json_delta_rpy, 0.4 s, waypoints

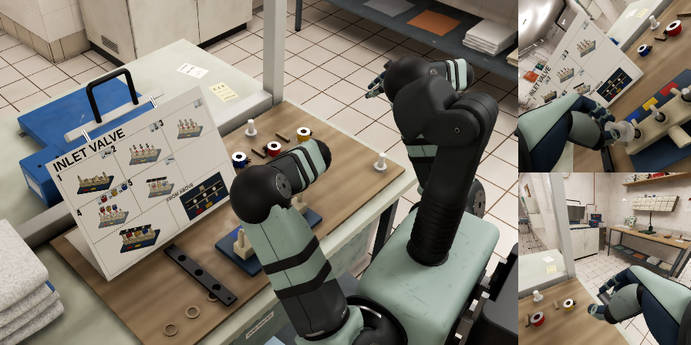R 383 -440 273, 67 22 -71, 33 -94 1, 14, tips 13 21 105, 13 58 106, 5 37 62, -8 34 55. L 447 -38 157, 0 1 -100, -100 -2 0, 12, tips 13 -25 104, 20 -48 106, 5 -50 106, -8 -35 49. Camera -71 648 1060, 43 -59 -68, -81 -59 0

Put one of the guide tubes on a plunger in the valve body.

{"right": {"rotation": {"roll": -0.1, "pitch": 0.0, "yaw": 0.0}, "thumb": {"thumb_x": 0.1, "thumb_y": -0.2, "thumb_z": 0.0}, "index": {"index_x": -0.1, "index_y": -0.2, "index_z": 0.0}, "middle": {"middle_x": -0.1, "middle_y": 0.1, "middle_z": 0.2}, "ring": {"ring_x": 0.0, "ring_y": 0.0, "ring_z": 0.1}}, "left": {"position": {"x": 0.2, "y": -2.5, "z": -22.7}, "rotation": {"roll": 0.2, "pitch": 0.8, "yaw": 0.5}, "grip": 0.00, "thumb": {"thumb_x": 0.9, "thumb_y": -7.3, "thumb_z": -1.6}, "index": {"index_x": -0.8, "index_y": 3.9, "index_z": -1.2}, "middle": {"middle_x": -0.2, "middle_y": 3.8, "middle_z": -1.4}, "ring": {"ring_x": 0.0, "ring_y": 0.0, "ring_z": -0.1}}}
